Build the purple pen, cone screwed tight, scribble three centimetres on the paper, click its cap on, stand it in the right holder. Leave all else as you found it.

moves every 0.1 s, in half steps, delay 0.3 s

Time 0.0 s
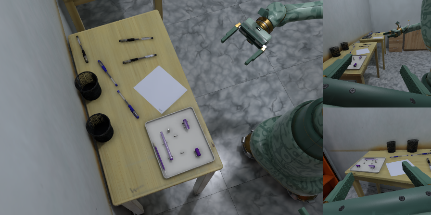C567 R557747406425513435434495575110e666717432 L602736275454508589585532541110e690726262

hold
B502499496
B506498485
B512495470
B518492455
B522490444
B525489435
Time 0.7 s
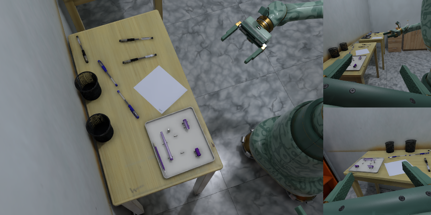C567 R557747408423513437436494577110e667717431 L598736276457508590586532539110e687726261

B528487427
B530486425
B529487427
B528487430
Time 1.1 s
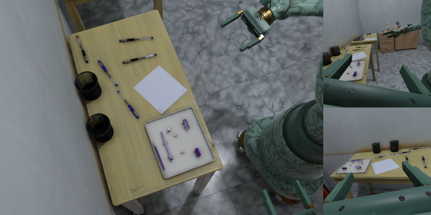C567 R556747424414513451450494587110e668717428 L574736287473508596592532523110e662726257

B524489438
B520491449
B515494463
B509496477
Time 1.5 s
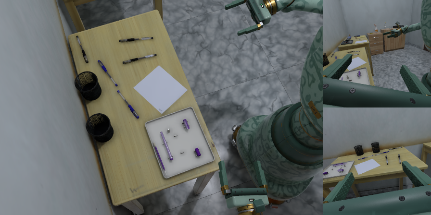C567 R559747443405513470470494595110e670717424 L548736305494507600595532504110e627726257

hold
hold
hold
hold
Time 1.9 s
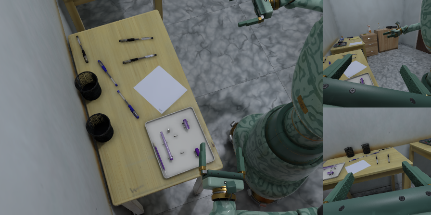C567 R561748451403513480479495598110e670717421 L537737315503508600595532495110e609726261

hold
hold
hold
hold
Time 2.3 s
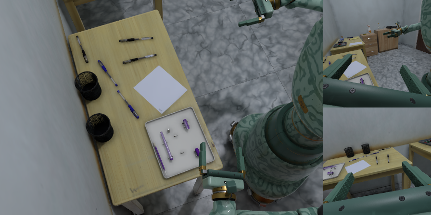C567 R562747451403513480479494598110e670717421 L538736315503508600595532495110e608726261

R495500493499498502500
R484498482495496503500
R469496468489492507500
R456494452485488509500
